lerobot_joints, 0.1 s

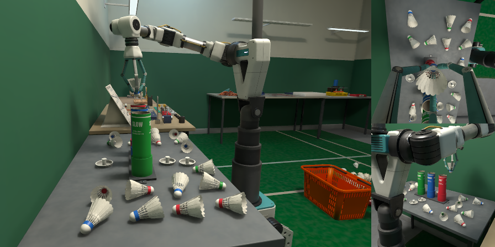R joints 111 22 -107 70 -70 92 74, 600 -62 300, -8 -4 -100, -87 49 5, 23, tips 0 -18 199, 17 9 199, -15 8 198. Torso joints 327. Base. Camera 719 1105 374, -30 -93 -20, -95 30 2
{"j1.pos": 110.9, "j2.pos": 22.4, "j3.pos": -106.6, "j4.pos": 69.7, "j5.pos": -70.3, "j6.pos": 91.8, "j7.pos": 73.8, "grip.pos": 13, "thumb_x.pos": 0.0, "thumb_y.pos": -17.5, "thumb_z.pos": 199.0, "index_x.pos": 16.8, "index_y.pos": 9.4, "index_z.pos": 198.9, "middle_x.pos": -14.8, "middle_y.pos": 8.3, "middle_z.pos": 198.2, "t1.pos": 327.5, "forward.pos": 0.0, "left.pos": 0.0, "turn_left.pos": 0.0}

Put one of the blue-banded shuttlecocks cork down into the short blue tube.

{"j1.pos": 111.6, "j2.pos": 15.9, "j3.pos": -104.1, "j4.pos": 68.4, "j5.pos": -70.3, "j6.pos": 88.5, "j7.pos": 79.4, "grip.pos": 5, "thumb_x.pos": 0.0, "thumb_y.pos": -15.4, "thumb_z.pos": 198.0, "index_x.pos": 13.8, "index_y.pos": 6.6, "index_z.pos": 197.9, "middle_x.pos": -13.7, "middle_y.pos": 7.5, "middle_z.pos": 197.9, "t1.pos": 327.4, "forward.pos": 0.0, "left.pos": 0.0, "turn_left.pos": 0.0}
